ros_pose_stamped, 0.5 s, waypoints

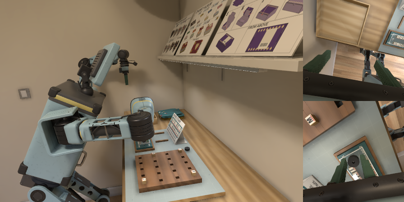R 408 -76 82, -1 0 -100, -95 31 1, 34. L 358 394 350, 0 0 -100, 0 -100 0, 110. Base. Camera 326 -1093 554, 14 96 -24, 98 -16 -8
right_pose: {position: {x: 0.4085, y: -0.0762, z: 0.0823}, orientation: {x: 0.586, y: -0.810, z: -0.002, w: 0.003}}
right_gripper: {position: 0.0337}
left_pose: {position: {x: 0.3582, y: 0.3938, z: 0.3503}, orientation: {x: 1.000, y: 0.000, z: -0.001, w: 0.000}}
left_gripper: {position: 0.1100}
base: {forward: 0.0000, left: 0.0000, turn_left: 0.000}

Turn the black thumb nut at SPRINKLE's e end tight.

right_pose: {position: {x: 0.4084, y: -0.0761, z: 0.0827}, orientation: {x: 0.603, y: -0.797, z: -0.003, w: 0.001}}
right_gripper: {position: 0.0227}
left_pose: {position: {x: 0.3579, y: 0.3941, z: 0.3518}, orientation: {x: 1.000, y: 0.000, z: 0.000, w: 0.000}}
base: {forward: 0.0001, left: 0.0006, turn_left: 0.001}
